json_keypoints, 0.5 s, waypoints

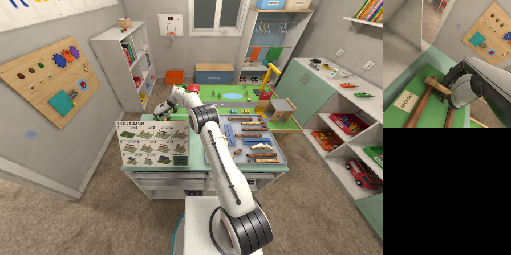R 720 379 47, 0 0 -100, 3 100 0, 24, tips 21 42 177, 34 87 178, 9 87 178, -14 60 80, -31 59 72. Base. Head 0 48. Camera 22 158 773, 67 0 -74, 0 -100 0
{"arm": {"points": [720.0, 378.7, 167.4, 719.3, 356.6, 47.4, 720.6, 400.5, 47.4], "thumb": [21.4, 42.0, 176.7], "index": [34.1, 87.0, 178.3], "middle": [8.8, 87.4, 177.7], "ring": [-14.1, 60.3, 79.9], "little": [-31.4, 59.4, 72.4]}, "base": [0.0, 0.0, 0.000], "head": [0.001, 0.837]}

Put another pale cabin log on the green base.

{"arm": {"points": [719.9, 378.5, 167.6, 719.2, 352.7, 47.6, 720.7, 404.0, 47.5], "thumb": [21.3, 39.4, 176.7], "index": [34.1, 91.7, 178.3], "middle": [8.8, 91.6, 177.7], "ring": [-14.0, 57.0, 91.6], "little": [-30.7, 55.9, 82.5]}, "base": [-0.1, 0.0, 0.000], "head": [-0.001, 0.836]}
